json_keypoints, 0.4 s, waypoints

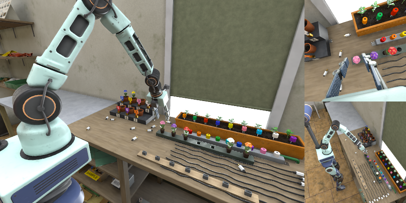R 552 -165 136, 43 1 -90, 1 -100 -1, 52. Base. Camera -149 -494 516, 82 46 -35, 49 -87 -1
{"arm": {"points": [500.8, -165.7, 244.2, 551.9, -128.6, 136.1, 552.4, -200.4, 135.5]}, "base": [0.0, 0.0, 0.000]}

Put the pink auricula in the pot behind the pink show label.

{"arm": {"points": [501.9, -166.4, 193.6, 553.0, -129.6, 85.3, 553.5, -201.4, 85.0]}}
